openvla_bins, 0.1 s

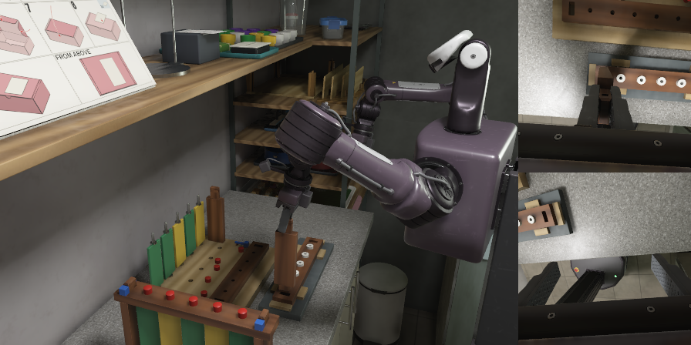R 330 -14 1649, -20 97 15, 43 -5 90, 110. L 64 136 1217, -22 88 43, 36 -34 87, 12. Base. Camera 828, 0 -93 -37

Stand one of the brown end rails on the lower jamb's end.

128 128 128 128 128 128 255 128 129 129 128 128 128 0 128 128 128
